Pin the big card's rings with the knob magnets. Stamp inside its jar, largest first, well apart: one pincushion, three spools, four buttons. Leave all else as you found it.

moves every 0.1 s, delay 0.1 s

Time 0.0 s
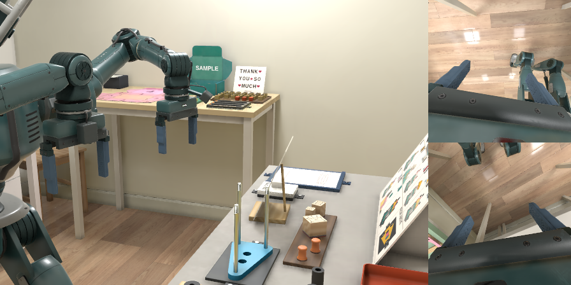C514 R438581480500600500559500580110e394540421 L478587574501600500441501419110e437525636

hold
R500497500 L500497500
R500490500e500491500 L500490500e500491500
R500482500e500482500 L500482500e500482500
R500476500e500476500 L500476500e500477500
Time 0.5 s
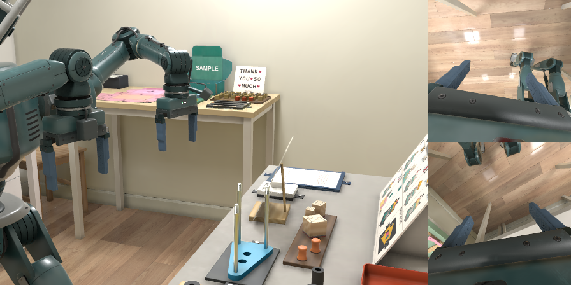C514 R438576480500600500559500580110e394536421 L478583574501600500441501419110e437521636

R500476500e500476500 L500476500e500478500
R500478500e500478500 L500478500e500478500
R500485500e500483500 L500485500e501480500
R500493500 L500493500
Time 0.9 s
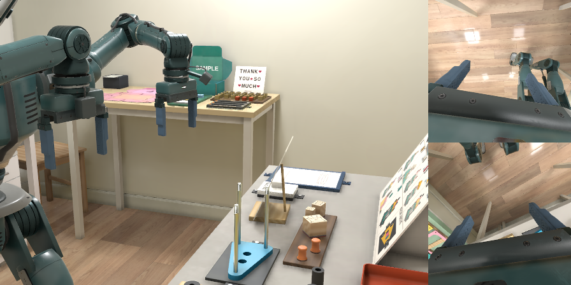C514 R438568480500600500559500580110e394527421 L478574574501600500441501419110e437512636

hold
hold
hold
hold
R500500500
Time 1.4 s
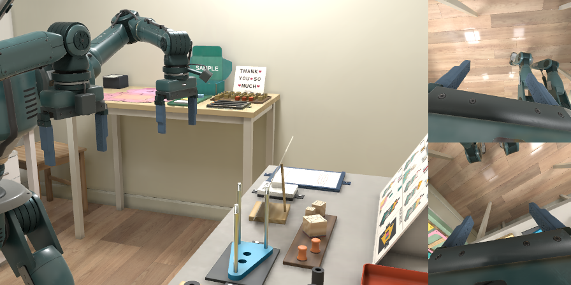C514 R438567480500600500559500580110e394526421 L478574574501600500441501419110e437512636

B501502502
B504505506
B507510511
B509514515
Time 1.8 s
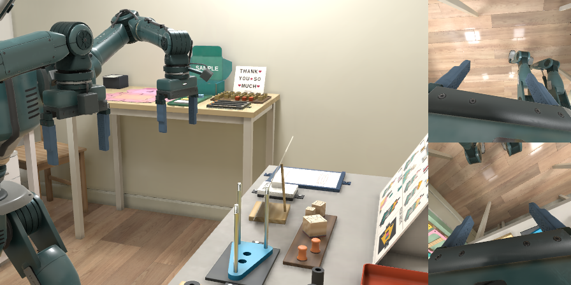C514 R441567482500600500558500581110e398526422 L479574576501600500443501418110e437512638

B511517519
B513520523
B515523527
B517527531
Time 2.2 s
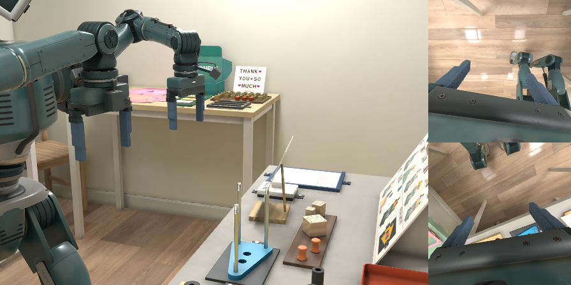C514 R451567489500600500554500584110e409526426 L484574585501600500447501415110e439512643

B519530534
B521533537
B522535539
B523537541
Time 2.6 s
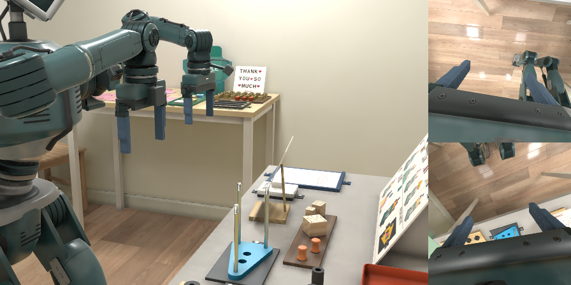C514 R471567506500600500544500590110e439526440 L493574606501600500457501410110e441512659

B524538543
B524539545
B525541546
B526542547
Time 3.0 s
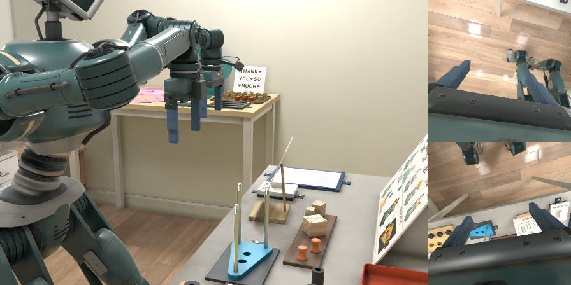C514 R489567524500600500533500594110e461526453 L499574626501600501468501405110e442512671

B526542547
B525541547
B525541546
B525540545
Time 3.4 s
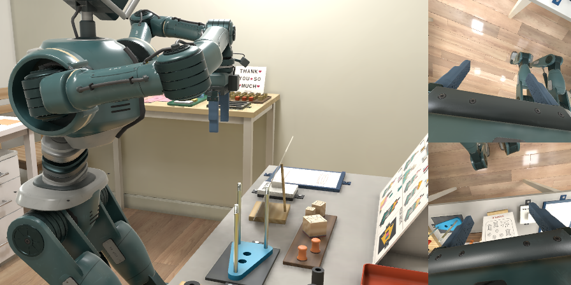C514 R507567550500600500520500598110e489526475 L504574652501600501481501402110e440512689

B524539544
B523537542
B522535540
B521533537
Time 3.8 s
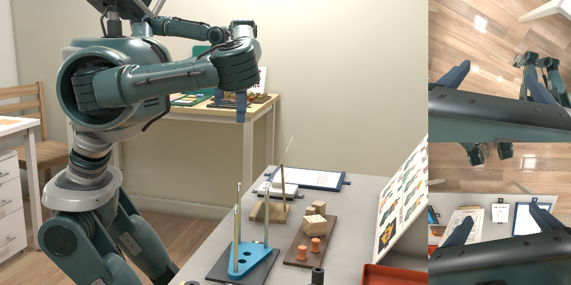C514 R522567578500600500506500600110e518526505 L504574679501600501495501400110e436512708

B520530534
B518527531
B516524528
B513522525
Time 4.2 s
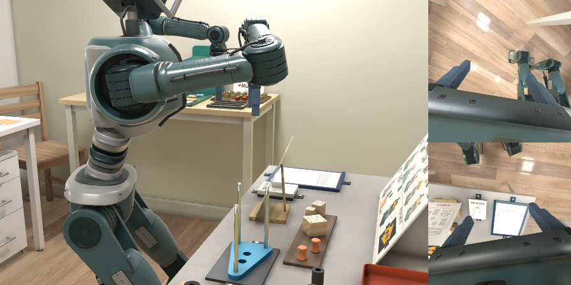C514 R530567598500600500497500600110e533526525 L503574697501600501504501400110e432512719

B511518521
B509514516
B507510512
B505507507
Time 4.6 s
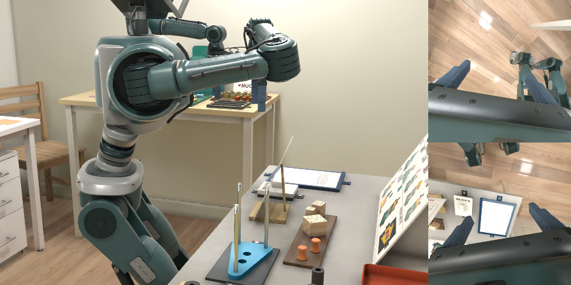C514 R534567609500600500492500600110e539526536 L501574706500600501509501400110e429512725

hold
hold
hold
hold
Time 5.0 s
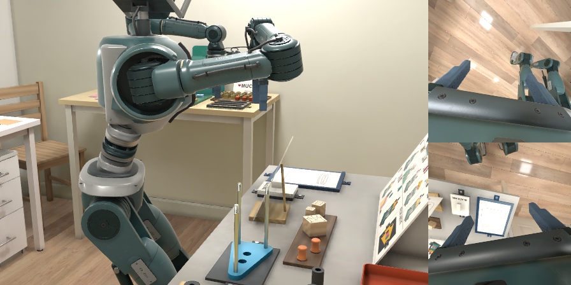C514 R534567610500600500491500600110e540526537 L501574707500600501510501400110e429512726

hold
R501495496500502500460
R502491488500504500460e496488488
R504492473500510500460e492484471
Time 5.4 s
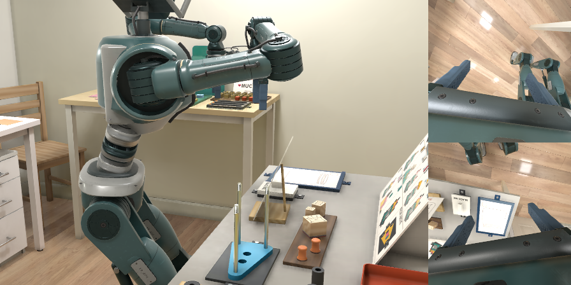C514 R534566609500600500493500600102e540526537 L501574707500600501510501400110e429512726

R505497458500516500460e489491457
R507500448500520500460e486501448
R508500444500521500460e482505447
R508500444500522500461e478506449
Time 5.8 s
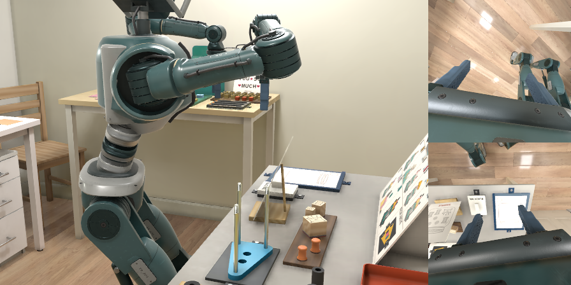C514 R537565588500600500520499598062e534523515 L501574707500600501510501400110e429512726

R507500444500522500500e473504450
R507500444499522501500
R508500444499521501500
R508500445500521500500
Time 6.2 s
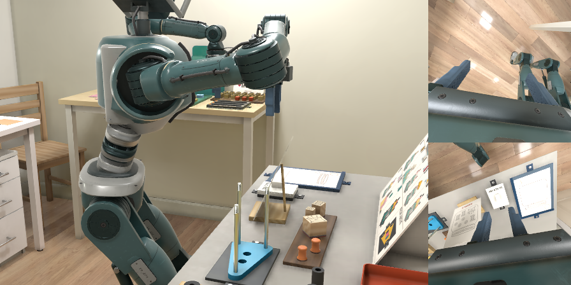C514 R540565565500600500550500587032e522526494 L501574707500600501510501400110e429512726

R508500445500522500500
R508500444499522500500
R508500444499521500500
R508500444499521500500
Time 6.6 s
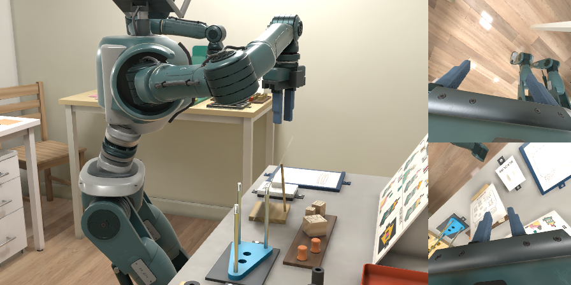C514 R544565542500600500574500567032e507531480 L501574707500600501510501400110e429512726

R508500444500522500500
R508500444500522500500
R508500445500521500500
R508500445499521500500
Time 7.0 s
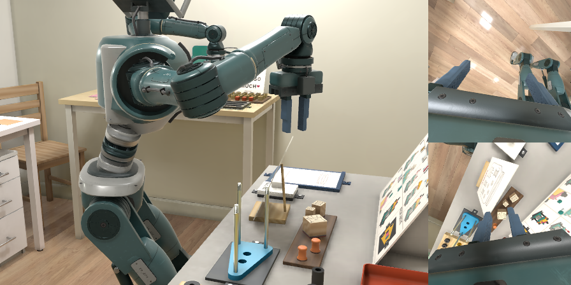C514 R547565521500600501590500544032e497534474 L501574707500600501510501400110e429512726

R508500445499521500500
R508503444499522500500
R508508446499521500500
R507519451500519500500
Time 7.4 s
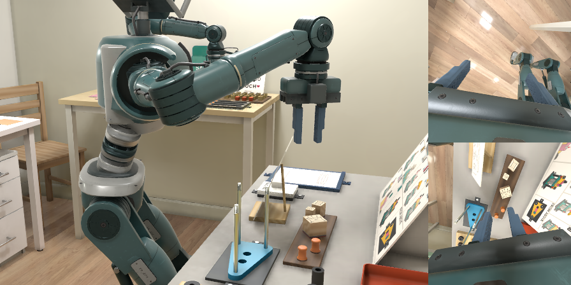C514 R550566498500600500599500514032e487537470 L501574707500600501510501400110e429512726

R506531458500516500500
R504543469499512499500
R503551481499507499500
R502554492
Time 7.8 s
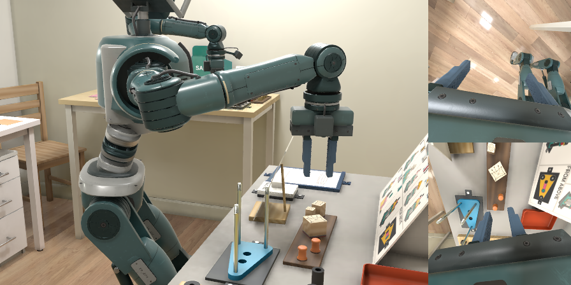C514 R552580482500600500600500493032e481539468 L501574707500600501510501400110e429512726

R501553498500501500500
R500542500
R500528501
R500513501
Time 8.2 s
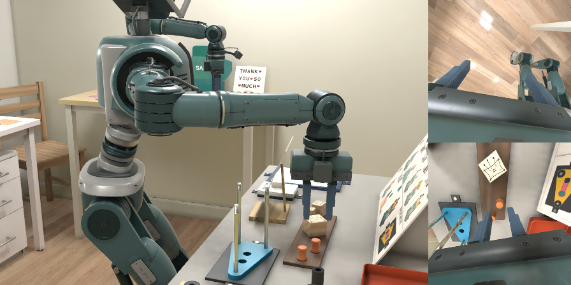C514 R553600481500600500600500492032e480541468 L501574707500600501510501400110e429512726

hold
R500500500
hold
R500501500
R500507500
R500514499
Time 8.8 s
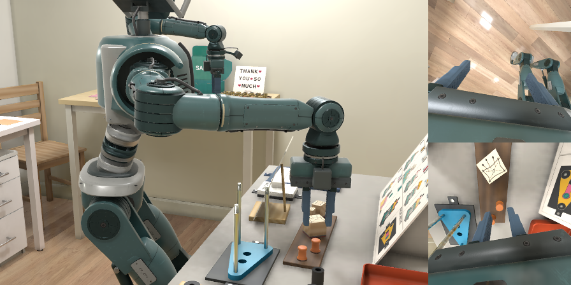C514 R553602481500600500600500492032e480541468 L501574707500600501510501400110e429512726

R500519499
R500521499
R500519500
R500515500
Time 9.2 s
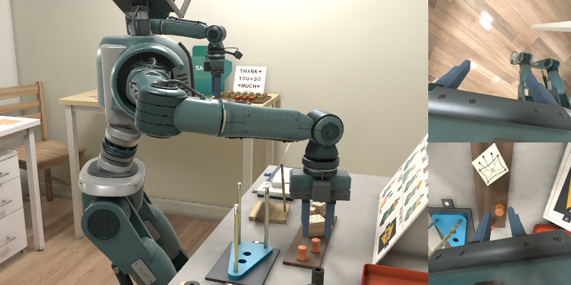C514 R553610480500600500600500492032e481542468 L501574707500600501510501400110e429512726

R500509500
hold
hold
hold
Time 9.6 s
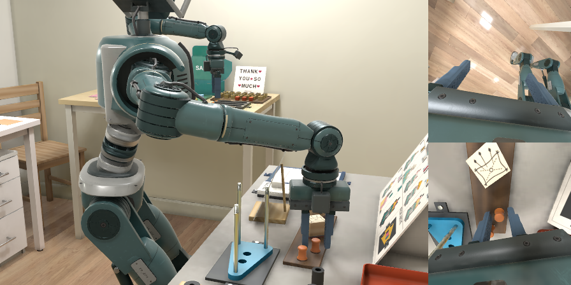C514 R553613481500600500600500492032e481542468 L501574707500600501510501400110e429512726

R500500500500501500497
hold
R500500500500500500497
hold
R500500500500500500497
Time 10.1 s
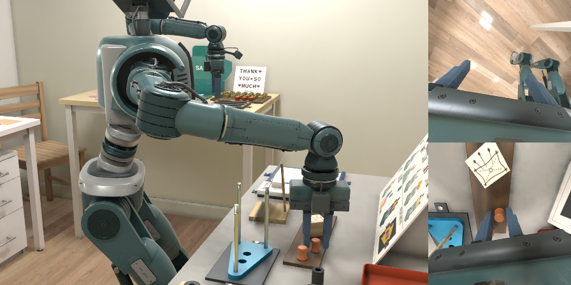C514 R553613480500600500600500491026e481542468 L501574707500600501510501400110e429512726

hold
R500500500500500500497
hold
R500500500500500500497
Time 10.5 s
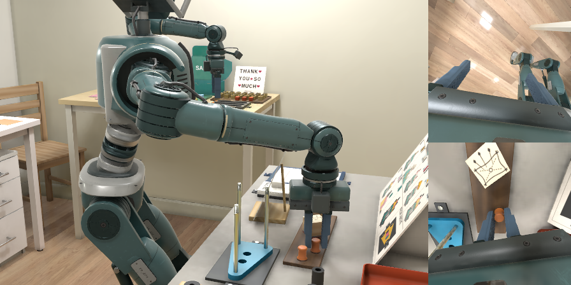C514 R553613480500600500600500491020e481542468 L501574707500600501510501400110e429512726

hold
R500500500500500500497
hold
R500500500500500500497
hold
R500495500
R500487500
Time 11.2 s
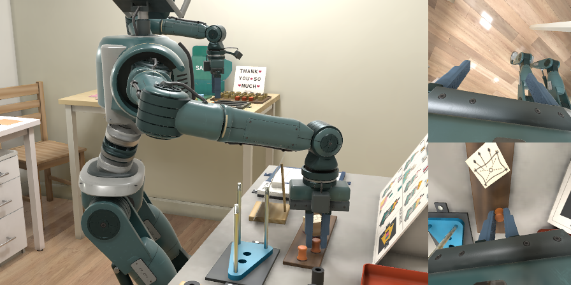C514 R553613480500600500600500491017e481542468 L501574707500600501510501400110e429512726

R501474503
R502460508
R506455518
R510459531
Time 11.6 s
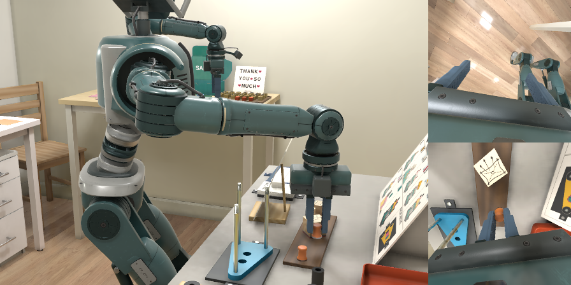C514 R553603482500600500600500491017e480541468 L501574707500600501510501400110e429512726

R513471544
R515484551
R516494554
R517499556
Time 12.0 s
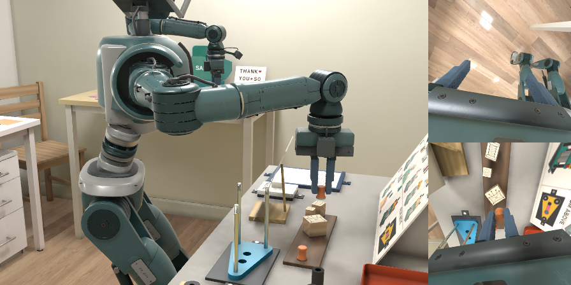C514 R559590501500600500600500491017e493541472 L501574707500600501510501400110e429512726

R517500556e539499517
R517500556e539497520
R517500555
R517501555
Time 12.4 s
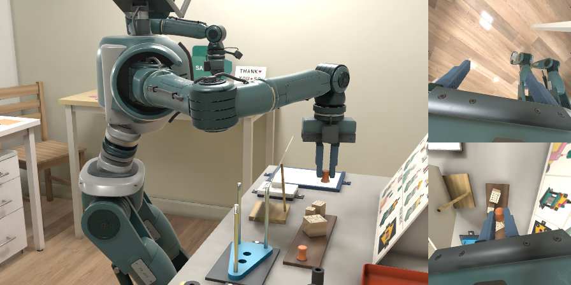C514 R565590522500600500600500491017e505541478 L501574707500600501510501400110e429511726

R517500555
R517500555
R517500555
R517500555
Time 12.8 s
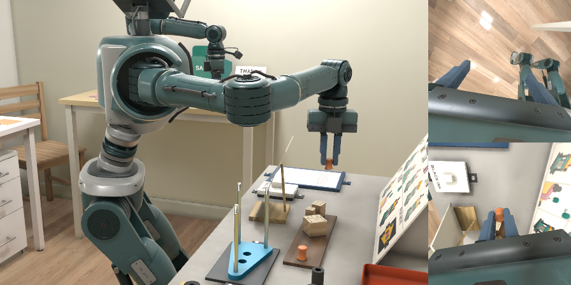C514 R573590548500600500600500491017e525542495 L501574707500600501510501400110e429512726

R517500556
R517500556
R517500555
R517500555
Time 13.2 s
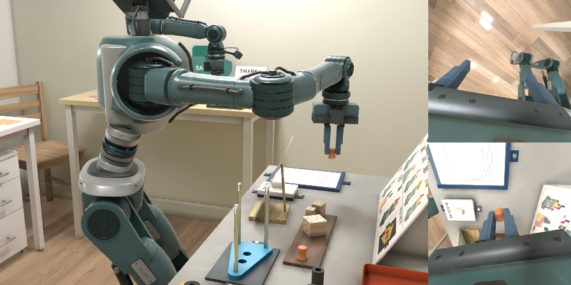C514 R580590571500600500600500491017e536542515 L501574707500600501510501400110e429512726

R517502555
R516505555
R515516548
R512531538
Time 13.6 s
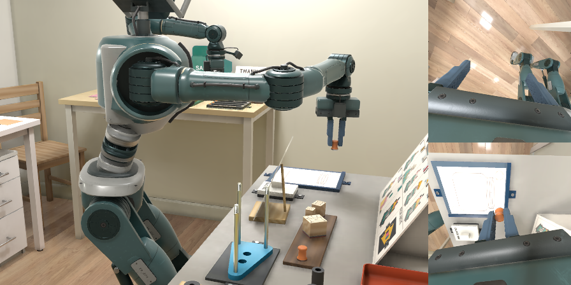C514 R586591594500600500600500491017e542542537 L501574707500600501510501400110e429512726

R508538524
R504533511
R502521503
hold
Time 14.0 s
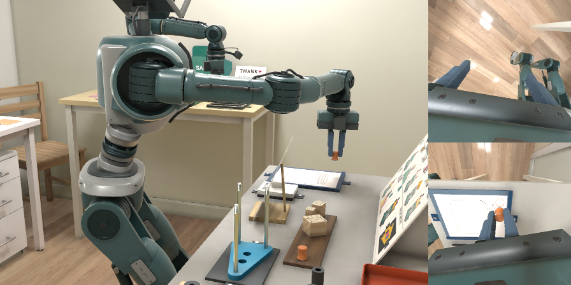C514 R589605603500600500600500491017e542548546 L501574707500600501510501400110e429512726

hold
R500500499
hold
R501505500
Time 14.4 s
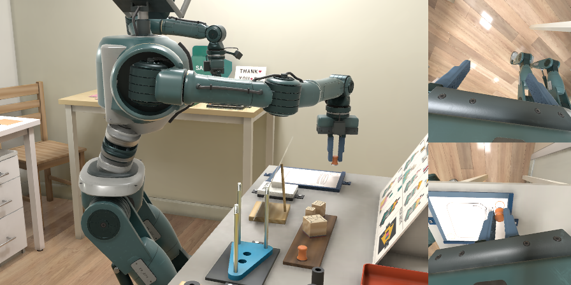C514 R589606603500600500600500491017e542548545 L501574707500600501510501400110e429512726

R501513500
R501517500
R501515500
R500509500
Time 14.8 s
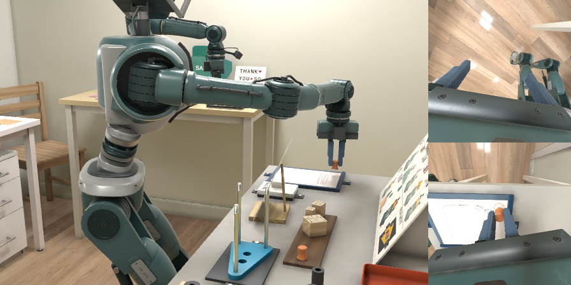C514 R590610603500600500600500491017e541550546 L501574707500600501510501400110e429512726

hold
R500501500
hold
hold
R500500500500500500515
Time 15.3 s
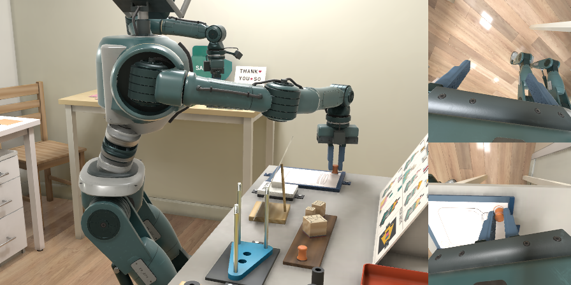C514 R590613603500600500600500491017e541552546 L501574707500600501510501400110e429512726

hold
hold
hold
R500495500
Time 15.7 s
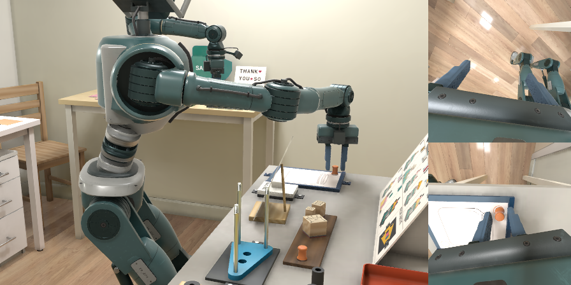C514 R590613603500600500600500491032e541552546 L501574707500600501510501400110e429512726

R500486500
R500474499
R499462496
R497456486500499500500
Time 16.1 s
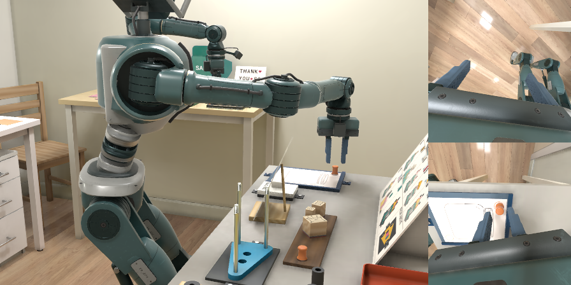C514 R589603602500600500600500491032e542547545 L501574707500600501510501400110e429512726

R495458472500498500500
R494469459500497500500
R493483449500496501500
R492494444500496501500
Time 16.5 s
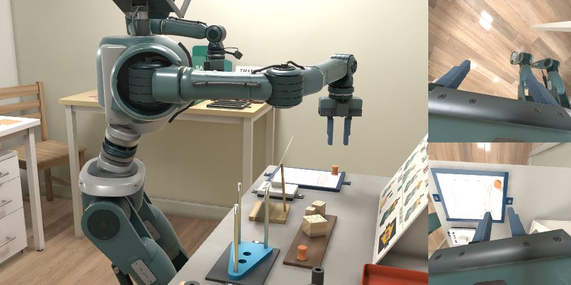C514 R587590587500600500600500495032e540541529 L501574707500600501510501400110e429512726

R491498443500496500500
R490500443500496500500
R490500443499496501500
R489500444499496501500e477498458
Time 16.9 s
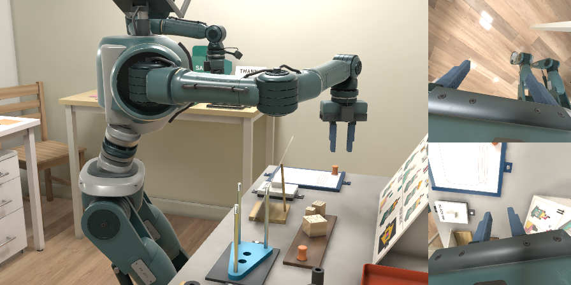C514 R584589566501600500600499500032e535541513 L501574707500600501510501400110e429512726

R487500444500495500500e473498458
R486500444500495500500e470499460
R484500445500496500500e469500463
R483500446500496501500e467500466
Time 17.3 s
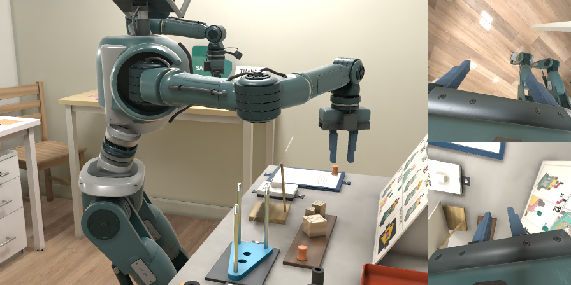C514 R578589540501600500600499508032e521541491 L501574707500600501510501400110e429512726

R481500446500496501500e465500468
R479500446500496500500
R477500447499496500500
R475500448499496500500
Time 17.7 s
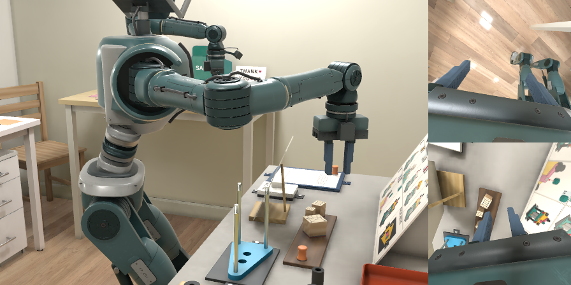C514 R570589520501600500599499513032e510541481 L501574707500600501510501400110e429512726

R474500449500496500500
R473501449500496501500
R472500450500496501500
R472500450499496500500
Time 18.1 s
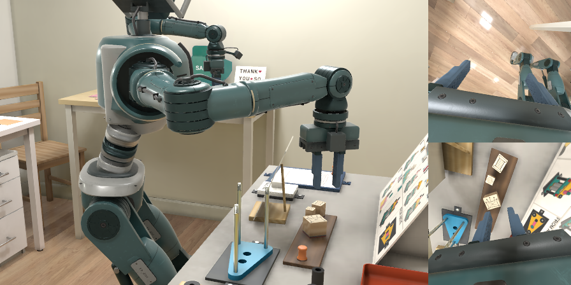C514 R558589496500600500598500520032e488541470 L501574707500600501510501400110e429512726

R472501450499496500500
R474509454500496500500
R478522460500497500500
R484529472
